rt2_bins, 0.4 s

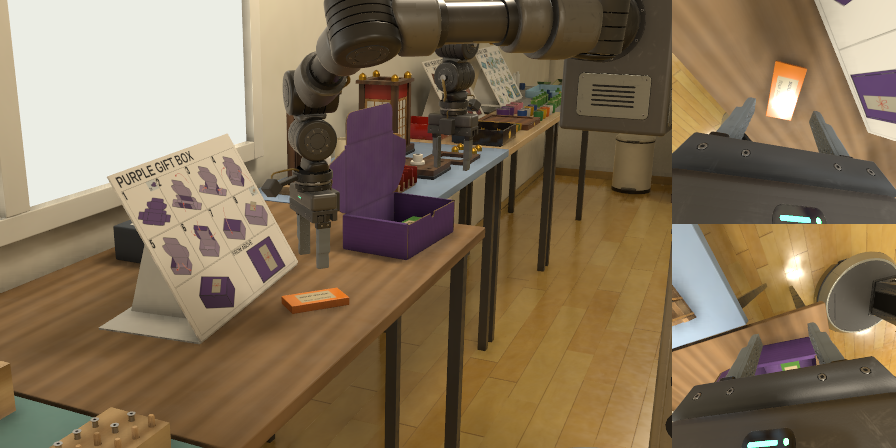R 490 -219 142, 0 0 -100, -100 1 0, 65. L 482 424 96, 0 0 -100, 81 -59 0, 76. Base. Camera -255 1600 546, 49 -83 -27, -86 -51 0

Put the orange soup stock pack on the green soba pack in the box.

0 128 128 128 128 128 128 105 128 126 81 128 128 128 78 128 128 128
